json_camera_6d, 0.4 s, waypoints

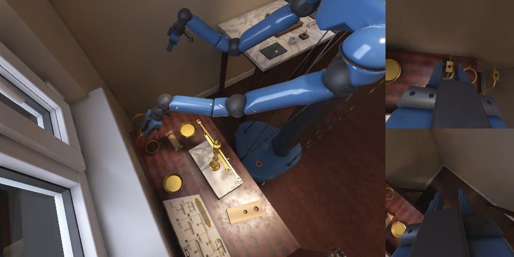R -138 -502 1173, -44 33 84, 21 -86 46, 42. L -248 18 996, -56 62 55, -41 -78 46, 33. Base. Camera 1054, -6 -48 -88
{"right": {"position": [-0.138, -0.502, 1.173], "rotation": [-0.874, -0.379, -0.304, 0.215, -0.863, 0.457], "gripper": 0.042}, "left": {"position": [-0.248, 0.018, 0.996], "rotation": [-0.720, -0.033, -0.693, -0.411, -0.785, 0.464], "gripper": 0.033}, "base": [0.000, 0.000, 0.000]}

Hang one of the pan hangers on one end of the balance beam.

{"right": {"position": [-0.138, -0.502, 1.172], "rotation": [-0.874, -0.382, -0.300, 0.219, -0.862, 0.457], "gripper": 0.042}, "left": {"position": [-0.249, 0.019, 0.998], "rotation": [-0.722, -0.033, -0.691, -0.404, -0.791, 0.460], "gripper": 0.033}, "base": [0.000, 0.000, 0.000]}
